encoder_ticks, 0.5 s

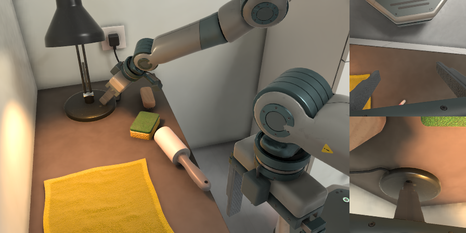R joints 8 25 30 42 2 -25 23, 451 -778 474, 38 -53 -76, 81 58 0, 0. L joints 32 5 -70 91 32 -98 71, 436 -65 618, 0 0 -100, 0 100 0, 128. Torso joints 702. Camera 712 154 1105, -39 -70 -60, -87 49 -1
2141,2334,2390,2526,2072,1768,2314,0,2413,2104,1257,3083,2411,937,2852,128,702

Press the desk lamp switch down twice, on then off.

2108,2328,2395,2619,2089,1700,2315,0,2412,2106,1257,3090,2410,933,2854,128,702
